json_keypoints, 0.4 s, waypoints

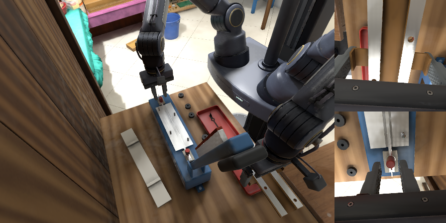R 471 -72 113, 0 0 -100, 99 -12 0, 28. L 377 359 124, 0 0 -100, 99 -13 0, 103. Base. Camera 658 457 666, -24 -60 -76, -88 47 -10
{"right": {"points": [471.1, -71.8, 233.2, 447.1, -69.2, 113.3, 494.5, -75.0, 113.2]}, "left": {"points": [377.2, 359.1, 244.1, 438.1, 350.9, 124.0, 316.0, 367.1, 124.2]}, "base": [0.0, 0.0, 0.000]}

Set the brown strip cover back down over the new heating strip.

{"right": {"points": [423.8, -90.1, 254.4, 397.4, -77.6, 134.5, 449.2, -103.2, 134.3]}, "left": {"points": [370.8, 284.4, 245.0, 427.3, 276.9, 125.2, 314.9, 291.4, 124.9]}, "base": [0.0, 0.1, 0.000]}
